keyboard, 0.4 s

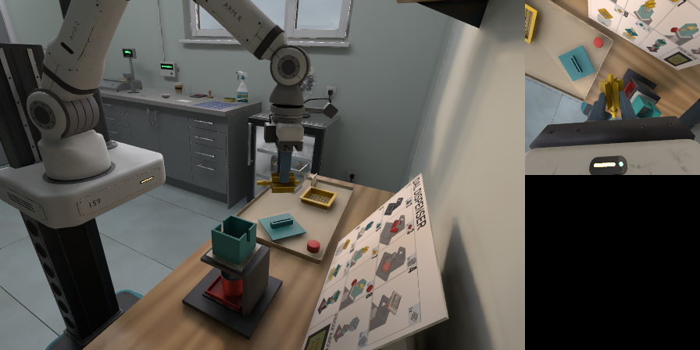R 55 241 538, 0 100 0, 11 0 -99, 24. Base. Camera 1322, 2 42 91, 100 -4 0

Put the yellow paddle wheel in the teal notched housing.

> a73 f6 s75 e27 x24
